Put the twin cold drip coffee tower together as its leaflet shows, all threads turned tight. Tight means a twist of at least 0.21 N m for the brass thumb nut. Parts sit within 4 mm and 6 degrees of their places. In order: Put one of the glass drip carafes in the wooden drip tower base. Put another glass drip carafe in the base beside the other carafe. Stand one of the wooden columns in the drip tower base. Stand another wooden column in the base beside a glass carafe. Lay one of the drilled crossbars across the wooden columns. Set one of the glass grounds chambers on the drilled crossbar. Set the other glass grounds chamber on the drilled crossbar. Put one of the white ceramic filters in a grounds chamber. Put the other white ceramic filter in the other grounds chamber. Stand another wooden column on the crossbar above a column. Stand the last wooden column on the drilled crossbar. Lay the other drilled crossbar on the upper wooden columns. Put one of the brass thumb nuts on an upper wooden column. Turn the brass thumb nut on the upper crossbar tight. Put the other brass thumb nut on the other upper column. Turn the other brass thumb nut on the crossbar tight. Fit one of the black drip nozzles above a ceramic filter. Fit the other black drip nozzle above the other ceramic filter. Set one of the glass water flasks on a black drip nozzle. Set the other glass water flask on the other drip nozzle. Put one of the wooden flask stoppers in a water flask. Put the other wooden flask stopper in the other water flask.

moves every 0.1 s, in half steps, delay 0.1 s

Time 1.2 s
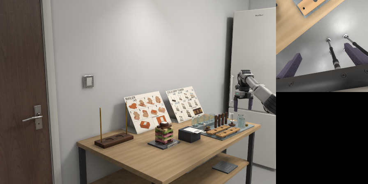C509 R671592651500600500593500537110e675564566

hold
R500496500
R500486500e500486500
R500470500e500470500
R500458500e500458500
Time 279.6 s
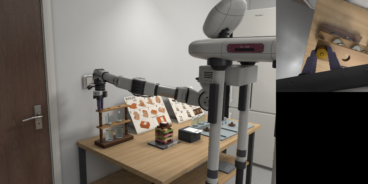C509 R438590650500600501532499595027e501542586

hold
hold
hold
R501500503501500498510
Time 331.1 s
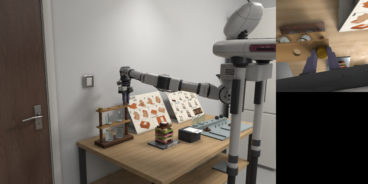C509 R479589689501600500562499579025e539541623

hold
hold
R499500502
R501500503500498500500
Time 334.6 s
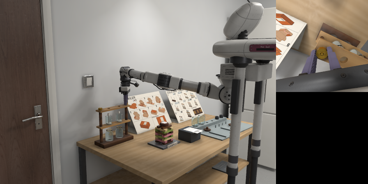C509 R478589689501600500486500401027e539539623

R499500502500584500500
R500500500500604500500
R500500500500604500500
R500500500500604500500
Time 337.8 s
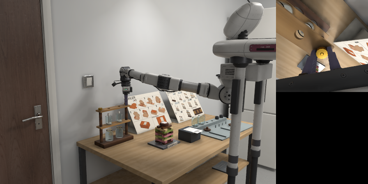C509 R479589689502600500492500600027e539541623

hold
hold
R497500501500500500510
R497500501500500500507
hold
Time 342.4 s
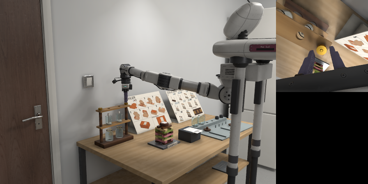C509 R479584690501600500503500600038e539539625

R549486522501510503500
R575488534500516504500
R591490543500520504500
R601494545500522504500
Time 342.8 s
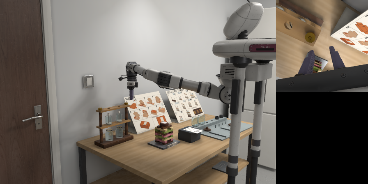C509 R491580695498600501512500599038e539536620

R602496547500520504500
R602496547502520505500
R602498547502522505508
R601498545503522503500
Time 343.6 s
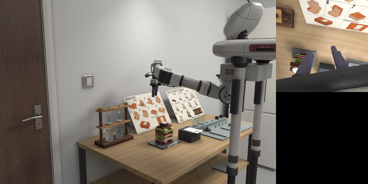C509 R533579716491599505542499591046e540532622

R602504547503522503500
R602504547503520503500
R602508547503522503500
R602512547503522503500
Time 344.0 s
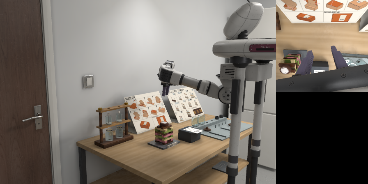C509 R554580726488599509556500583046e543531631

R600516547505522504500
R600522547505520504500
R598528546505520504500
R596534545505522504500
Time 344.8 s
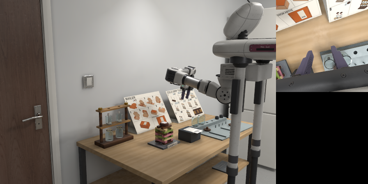C509 R596592746486597519579500562046e556534656

R597536543506522502500
R598538546506522502500
R598540546506522502500
R596538545506522502500
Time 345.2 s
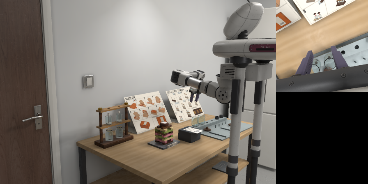C509 R616600756487596524587499549046e567539669

R597538543506520502500
R596538545506520502500
R596540545506522502500
R596540545506522500500
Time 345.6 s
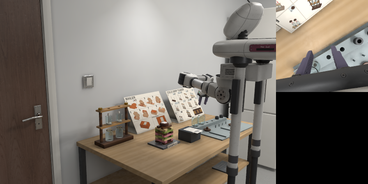C509 R637608766489595529594500535046e581544680

R597540543508522501500
R597540543508522501500
R599540544506522500500
R596542545506520500500
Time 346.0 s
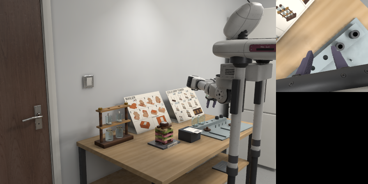C509 R657617776493594534598500519046e597550688

R596542545506520500500
R591540543506520500500
R584540538506520500500
R562532529506514500500
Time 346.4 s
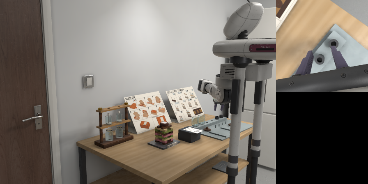C509 R677626785498592538600500505046e618558693

R538522518504508500500
R514510508503504499500
R505502504
hold
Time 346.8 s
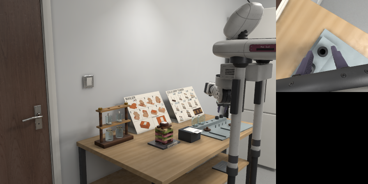C509 R684630788501592540600500499046e630562693

R500500500
R498502499
R497512501
R499524502498500499500
R499538502
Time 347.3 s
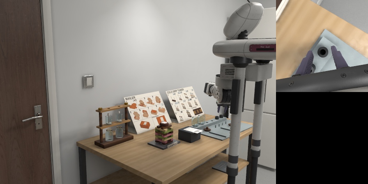C509 R684631788501591540600500499046e630563693

R499544502500500500460
R500538500500500500460
R500526500500500500460
R500512500
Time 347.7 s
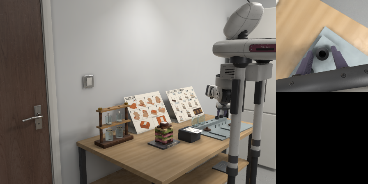C509 R684640788501592539600499499046e632567692

R500504500500500500460
hold
hold
hold
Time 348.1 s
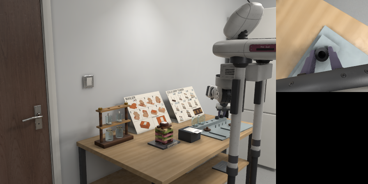C509 R684641788501592540600499499031e633568692

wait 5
R500502500
hold
hold
R500488500
R500472500
R499460502
R496460499
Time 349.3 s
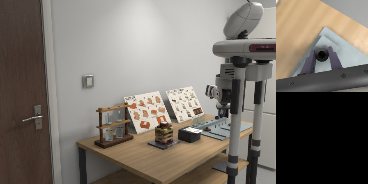C509 R684637788501592540600499499031e632567692

R480462490500498500500
R460460482500494500500
R433452469500490500500
R413444459500486500500
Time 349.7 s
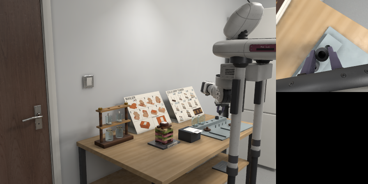C509 R678629786500592540600499502031e624561693

R401442451498484499500
R399444451498482499500e389458475
R399446451498482499500e398464470
R397448450500482500500
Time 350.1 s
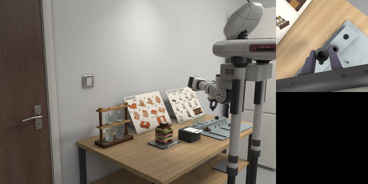C509 R658616776495591540599499514031e600551689

R395450449499482502500
R395452449497482501500
R395454449498482499500
R395456449498482499500
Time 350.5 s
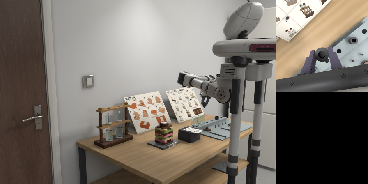C509 R636606765490591539597499526031e580543680

R394460448498482499500
R394462448500484500500
R392466448500484500500e430480427
R392470448499482502500
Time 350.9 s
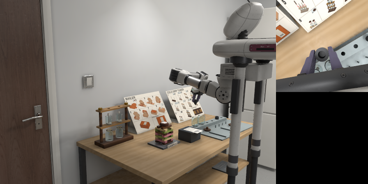C509 R614597753486591538593499538031e564536666

R390472447497482501500
R390472447498482499500
R390476447500482500500
R390476447500482500500
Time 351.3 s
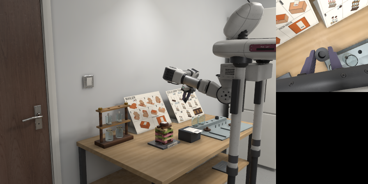C509 R591591742481591536587499550031e551532649

R390478447500482500500
R390478447500484500500
R390476447499484502500e473498422
R390476447497482501500
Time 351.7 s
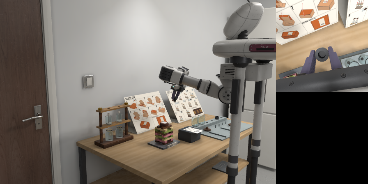C509 R568586730477591533580499560031e544529630

R390476447498482499500
R389476449500482500500
R392474448500482500500
R392474448500482500500
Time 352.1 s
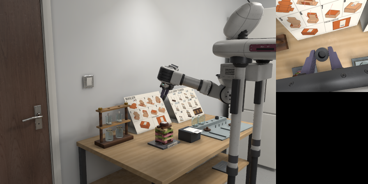C509 R544581718473592529572499570031e540529614

R390474447499482502500
R390476447499482502500
R390476447500484500500
R390478447500484500500
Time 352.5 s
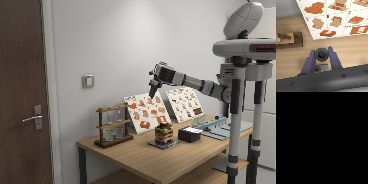C509 R521576707469592525562499578031e540528602

R390480447500482500500
R391482445499482502500
R391486445499482502500
R389488442499482502500
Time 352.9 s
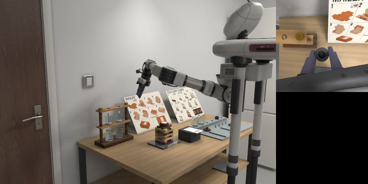C509 R498572695466592521552499585031e540528595

R389492442500482500500
R389494442500482500500
R391498443501482503500
R394502442501482503500
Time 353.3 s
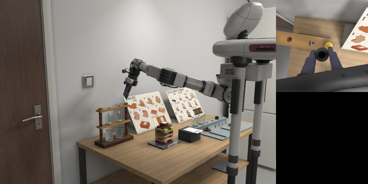C509 R475570682465592517540499591031e539530594

R397510439499484502500
R407518443500484500500
R432522455500488500500
R460522471499492502500
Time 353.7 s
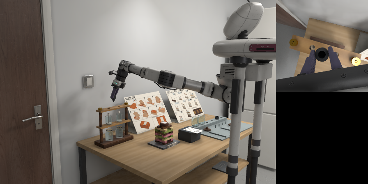C509 R455573669463592513529499596031e538533596

R484512487
hold
hold
hold
hold
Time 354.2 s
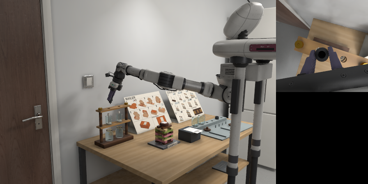C509 R451575667462592511527499596031e538535597

hold
hold
R499498502
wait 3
R494508489
R487516480
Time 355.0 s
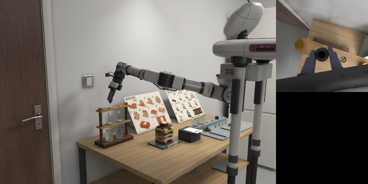C509 R451575667462592511527499596031e538535597

R485524479
R489528485
R494524493
R499518497
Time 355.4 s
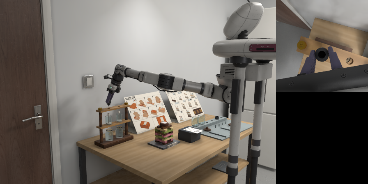C509 R449580663462592511527499596031e537537595

R500516500
R501518498
R500520500
R500524500
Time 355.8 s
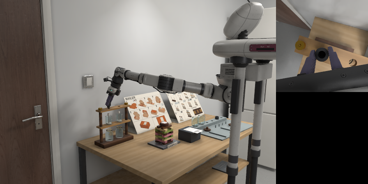C509 R449583663462592511527499596031e537539595

R500522500
R500514500
R500506500
hold
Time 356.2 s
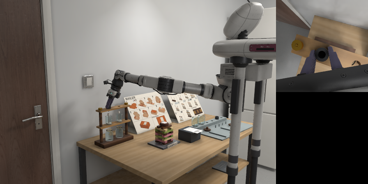C509 R449588663462592511527499596031e537541594

hold
R500502500500500500512
hold
hold
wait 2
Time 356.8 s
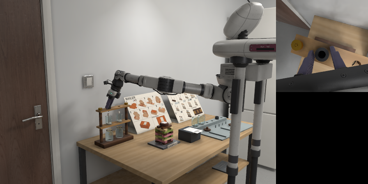C509 R449588663462592511527499596043e537541594

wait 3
R500484500
R500468500
R501456503
R505452504
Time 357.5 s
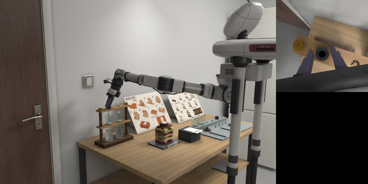C509 R449585663462592511527499596043e537539594

R522452511
R542452519
R570460535501502498500
R592470546499506497500e507480481
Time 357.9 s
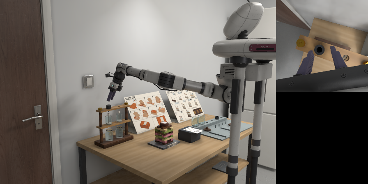C509 R453575665462592511527499596043e538534594

R603486550499508497500
R606494553499508497500
R608502554500510496500
R608506552500510496500
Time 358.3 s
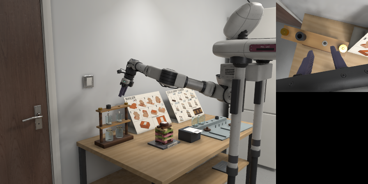C509 R473570676463592513532499595043e540530590

R606512552500510496500
R606514553500510496503
R606518553497510497500
R604522553497508497500
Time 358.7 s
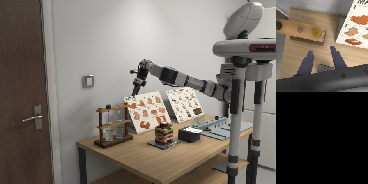C509 R496572687466593515538499592043e540527592

R604526553499508497500
R605528551500510496500
R603528550500510496500
R602530552499510497500
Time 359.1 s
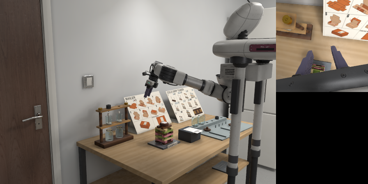C509 R518577699469594516544499590046e540526599

R602530552499510497500
R603532550499508497500
R603532550497508497500
R603532550497510497500
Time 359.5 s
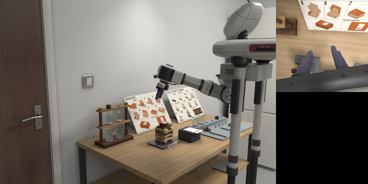C509 R539583710471594517550500587046e540527610

R603530550500510496500
R603530550500508496500
R604528553499508497500
R604526553499510497500
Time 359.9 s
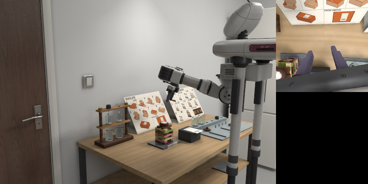C509 R561590721475595518556499583046e543528626

R604524553499510497500e531518584
R603522550499510497500e535520583
R605522551499510497500
R605522551499508497500
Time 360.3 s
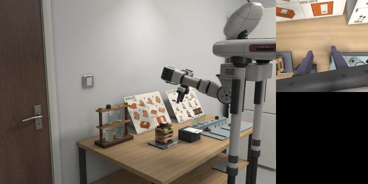C509 R583595732477596518561500579046e549532644

R605524551499508497500
R605524551499510497500
R605524551499510497500
R605524551499510497500
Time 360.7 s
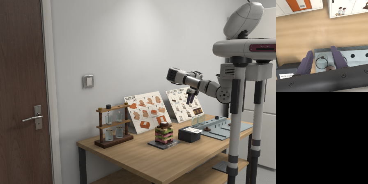C509 R605600743480596518566500575046e560535662

R602528552499510497500
R602530552499508497500
R603532550499508497500
R601534549499510497500
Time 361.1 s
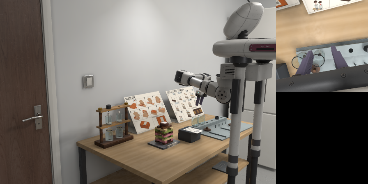C509 R627606755483597518571500571046e576540677

R601536549499510497500
R599540549499510497500
R599544549498510499500
R595548547498508499500
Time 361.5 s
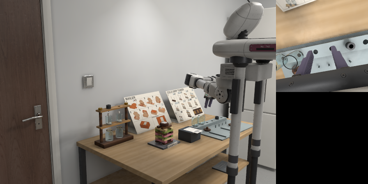C509 R648614765486598517576500565046e596547688

R590554545501508498500
R577558540501508498500
R552550527
R526538515
